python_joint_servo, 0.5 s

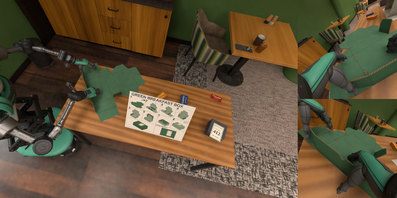R joints 42 45 -32 110 51 -66 33, 554 -145 19, -5 29 -96, 98 21 2, 96, tips 15 -12 123, 21 104 125, 5 106 125, -12 108 121, -28 104 102. L joints 70 36 -63 101 37 -62 56, 617 47 49, 11 -23 -97, -98 13 -14, 96, tips 15 13 123, 21 -106 124, 4 -106 125, -13 -107 122, -28 -104 102. Torso joints 169. Base. Camera 566 -849 1065, 31 38 -87, 86 -51 9
right.servo_j([0.729, 0.788, -0.559, 1.924, 0.887, -1.151, 0.568])
right.gripper.move(0.096)
right.move_thumb(0.015, -0.012, 0.123)
right.move_index(0.021, 0.104, 0.125)
right.move_middle(0.005, 0.106, 0.125)
right.move_ring(-0.012, 0.108, 0.121)
right.move_little(-0.028, 0.104, 0.102)
left.servo_j([1.215, 0.633, -1.092, 1.759, 0.644, -1.088, 0.984])
left.gripper.move(0.096)
left.move_thumb(0.015, 0.013, 0.123)
left.move_index(0.021, -0.106, 0.124)
left.move_middle(0.004, -0.106, 0.125)
left.move_ring(-0.013, -0.107, 0.122)
left.move_little(-0.028, -0.104, 0.102)
torso.move(0.169)
base.move(0.000, 0.000, 0.000)

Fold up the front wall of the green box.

right.servo_j([0.736, 0.781, -0.566, 1.907, 0.902, -1.164, 0.560])
right.move_thumb(0.014, -0.012, 0.123)
right.move_index(0.021, 0.106, 0.124)
right.move_middle(0.003, 0.106, 0.126)
right.move_ring(-0.013, 0.105, 0.122)
right.move_little(-0.028, 0.104, 0.103)
left.servo_j([1.289, 0.430, -1.088, 1.436, 0.798, -1.017, 0.878])
left.move_thumb(0.016, 0.011, 0.123)
left.move_little(-0.029, -0.104, 0.102)
